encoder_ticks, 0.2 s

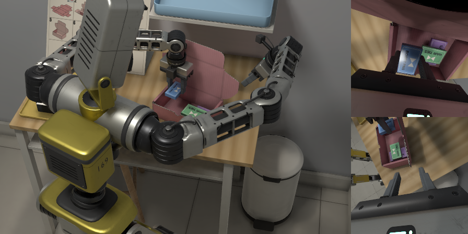R joints 92 35 -95 49 129 -85 -77, 572 -207 205, -8 58 -81, 100 0 -10, 45. L joints 79 15 -86 76 80 -89 61, 496 38 107, 0 0 -100, 1 -100 0, 44. Torso joints 374. Base. Camera -767 -771 1457, 59 38 -71, 53 -85 -1
3093,2449,964,2611,3521,1086,1176,45,2950,2217,1072,2911,2953,1038,2746,44,374,0,0,2048

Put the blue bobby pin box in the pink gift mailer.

3093,2449,964,2611,3521,1086,1175,45,2949,2220,1073,2916,2953,1038,2748,34,374,0,0,2048
